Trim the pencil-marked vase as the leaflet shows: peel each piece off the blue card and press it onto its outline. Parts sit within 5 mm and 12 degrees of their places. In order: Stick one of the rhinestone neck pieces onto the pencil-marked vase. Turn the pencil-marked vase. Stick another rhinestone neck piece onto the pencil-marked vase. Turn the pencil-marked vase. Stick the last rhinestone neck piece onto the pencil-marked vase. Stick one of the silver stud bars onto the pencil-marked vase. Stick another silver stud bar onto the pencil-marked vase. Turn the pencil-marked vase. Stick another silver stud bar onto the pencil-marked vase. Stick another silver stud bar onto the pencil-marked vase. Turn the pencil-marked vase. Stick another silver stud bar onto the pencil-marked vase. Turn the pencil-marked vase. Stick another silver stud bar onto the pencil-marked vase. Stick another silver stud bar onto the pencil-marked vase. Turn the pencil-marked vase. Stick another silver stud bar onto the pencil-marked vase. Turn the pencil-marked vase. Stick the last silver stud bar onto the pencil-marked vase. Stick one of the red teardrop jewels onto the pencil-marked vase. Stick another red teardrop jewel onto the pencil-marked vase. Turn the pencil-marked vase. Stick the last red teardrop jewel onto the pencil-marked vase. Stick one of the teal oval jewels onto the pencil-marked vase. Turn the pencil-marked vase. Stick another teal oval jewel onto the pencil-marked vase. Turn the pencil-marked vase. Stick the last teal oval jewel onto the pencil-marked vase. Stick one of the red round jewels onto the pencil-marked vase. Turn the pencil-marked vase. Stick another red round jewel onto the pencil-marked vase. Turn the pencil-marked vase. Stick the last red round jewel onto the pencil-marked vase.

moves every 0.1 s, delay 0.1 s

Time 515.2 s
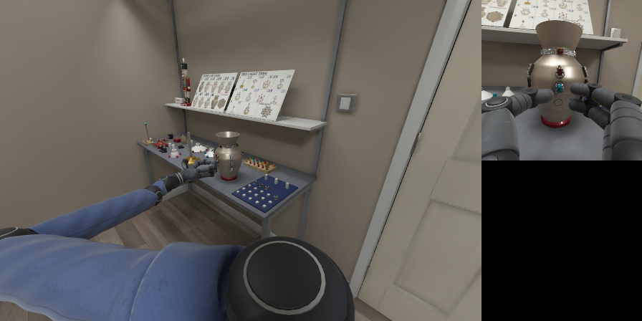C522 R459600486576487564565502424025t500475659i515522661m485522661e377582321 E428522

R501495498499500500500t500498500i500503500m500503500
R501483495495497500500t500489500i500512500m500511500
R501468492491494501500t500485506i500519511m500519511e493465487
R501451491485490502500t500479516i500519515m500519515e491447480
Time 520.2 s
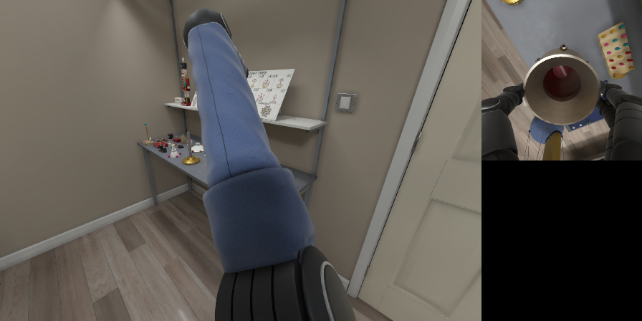C523 R479567507500600500596500526120t500426677i515569679m485569679e477473389 E428522

R500495499
R500493498
R500492498
R500492498501504500500
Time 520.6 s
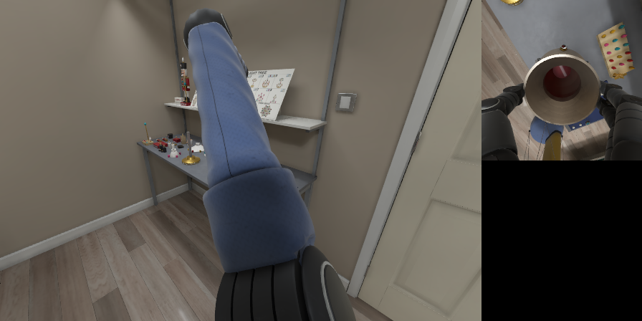C523 R479566507500600500596500526120t500426677i515569679m485569679e477472389 E428522

R500493498501510500500
R501494498500518500500
R501495498500525500500
R501495498500533500500
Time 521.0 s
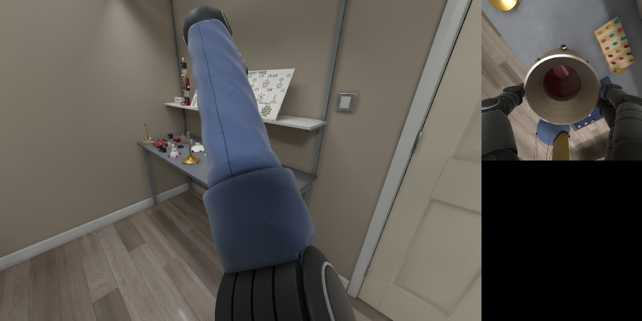C523 R479566507500600500599500517120t500426677i515569679m485569679e478471388 E428522

R500494498501539500500
R500494498501541500500
R500494498501542500500
R500494498500542500500
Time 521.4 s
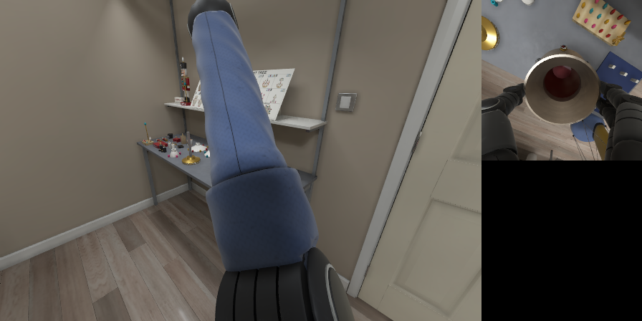C523 R479566507500600500594500467120t500426677i515569679m485569679e482467385 E428522

R501494498500541500500
R501495499501541500500
R500494499501541500500
R501494498501537500500
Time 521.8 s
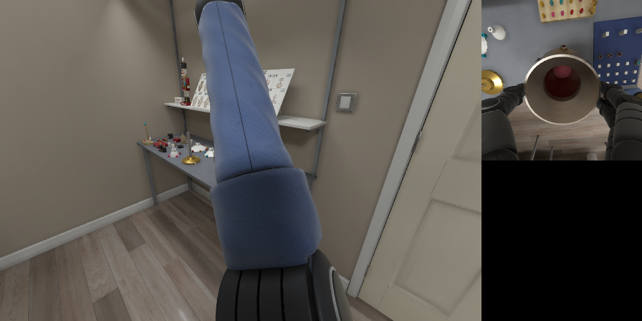C523 R479566507500600500552500415120t500426677i515569679m485569679e486463383 E428522

R501494498501531500500
R500495498500523500500
R500495498500515500500
R501497499500508500500
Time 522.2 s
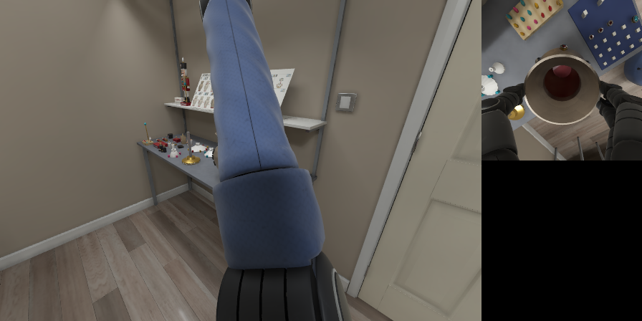C523 R479566507500600500511500401120t500426677i515569679m485569679e490461382 E428522

hold
R501497498
R501497498
R501497498
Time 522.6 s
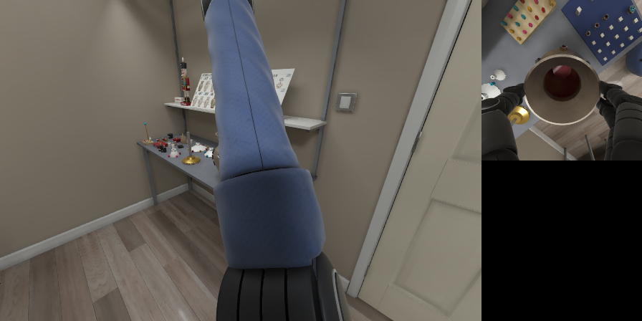C523 R479566507500600500500500400120t500426677i515569679m485569679e490461382 E428522

R500497498
hold
R501498499
R501499499
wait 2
Rt500508501i500494501m500494501
Rt500501500i500499500m500499500
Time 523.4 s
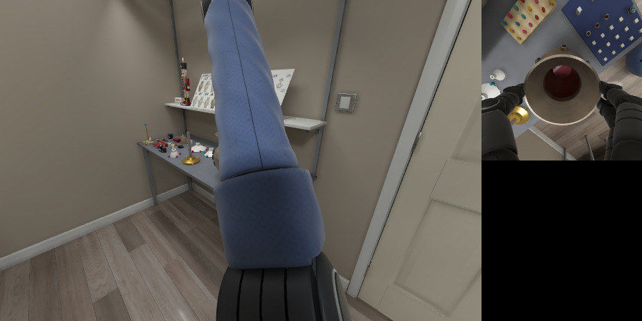C523 R479567507500600500501500400123t500425677i515571678m485570679e490462383 E428522

Rt500499500i500501500m500501500
R501498498t500498500i500502500m500503500
R501492498t500497500i500503500m500504500
R501484498t500494500i500507500m500507500
R500475499t500493500i500508500m500507500
R500471498t500496500i500506500
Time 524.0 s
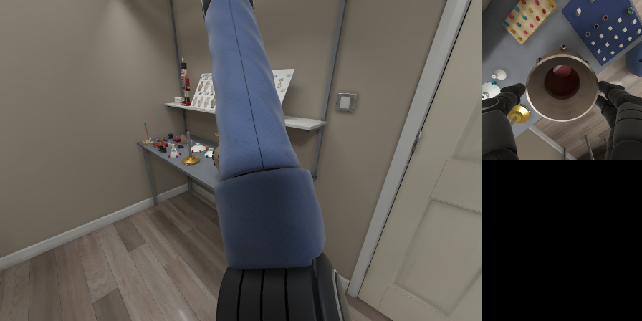C523 R479563507500600500501500400134t500420677i515576678m485576679e491461382 E428522

R500479499t500499500
Rt500501500
R501499499
Rm500501499
